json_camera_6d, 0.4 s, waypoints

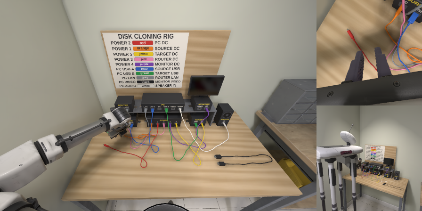R -227 156 661, -34 49 80, 69 -46 57, 23. Base. Camera 671, 0 -79 -61
{"arm": {"position": [-0.227, 0.156, 0.661], "rotation": [-0.646, -0.741, 0.185, 0.686, -0.456, 0.567], "gripper": 0.023}, "base": [0.000, 0.000, 0.000]}

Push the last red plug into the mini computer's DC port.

{"arm": {"position": [-0.321, 0.209, 0.706], "rotation": [-0.809, -0.584, 0.067, 0.458, -0.556, 0.694], "gripper": 0.023}, "base": [0.000, 0.000, 0.000]}
